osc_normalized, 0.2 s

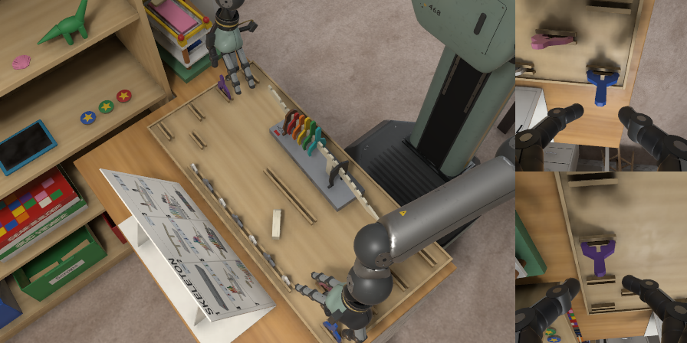R 533 -391 123, 26 4 -96, -2 100 3, 44, tips 0 -32 145, 23 103 129, 0 30 146, -23 102 129. L 739 315 134, 17 -4 -98, 0 100 -4, 36, tips 0 28 145, 23 -103 129, 0 -26 146, -23 -102 129. Base. Camera 971 438 1258, -25 -40 -88, -79 61 -5

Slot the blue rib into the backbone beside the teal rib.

[0.000, 0.000, 0.000, 0.000, 0.000, 0.000, 0.30, 0.000, 0.000, 0.000, 0.000, 0.000, 0.000, 0.000, 0.000, 0.000, 0.000, 0.000, 0.000, 0.001, 0.001, -0.018, 0.000, 0.000, 0.000, 0.44, 0.000, -0.010, 0.000, 0.000, 0.000, 0.000, 0.000, 0.010, 0.000, 0.000, 0.000, 0.000, 0.000, 0.000, 0.000]
